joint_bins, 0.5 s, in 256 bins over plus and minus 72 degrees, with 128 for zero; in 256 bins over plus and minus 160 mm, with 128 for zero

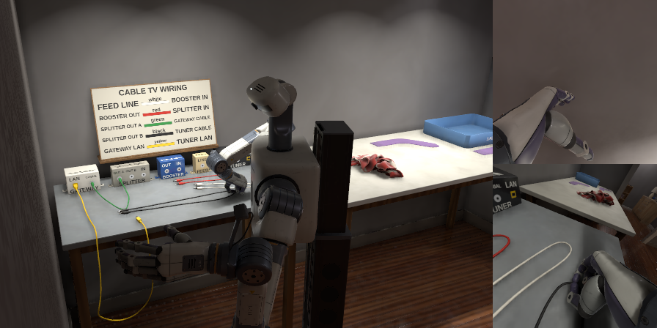R joints 82 108 -111 132 -118 107 15, 179 -543 3, 10 -30 -95, -95 -32 0, 0, tips 18 36 106, 19 50 108, 7 44 65, -10 42 58, -21 40 53. L joints 19 36 71 124 78 -90 69, 370 502 385, 75 -66 1, -66 -75 -9, 96, tips 15 12 123, 21 -106 124, 4 -106 125, -13 -107 122, -28 -104 102. Torso joints 588. Base. Camera 201 1313 849, -4 -93 -36, -100 4 0

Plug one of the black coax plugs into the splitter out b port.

116 135 132 130 125 120 128 1 128 128 128 128 128 128 128 128 128 128 128 128 128 128 128 128 128 128 128 128 128 128 255 128 128 128 128 128 128 128 128 128 128 128 128 128 128 128 128 128 128 128
